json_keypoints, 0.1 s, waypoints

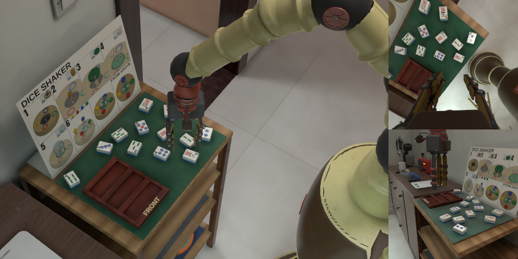R 559 56 162, 0 1 -100, -87 -50 0, 57. Camera 197 887 1396, 23 -56 -79, -90 -42 4
{"arm": {"points": [559.6, 54.8, 282.3, 592.8, 75.1, 162.4, 525.8, 36.9, 162.2]}}

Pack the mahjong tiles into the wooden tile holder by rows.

{"arm": {"points": [571.3, 15.8, 253.4, 608.1, 23.3, 133.6, 535.5, 8.9, 133.3]}}
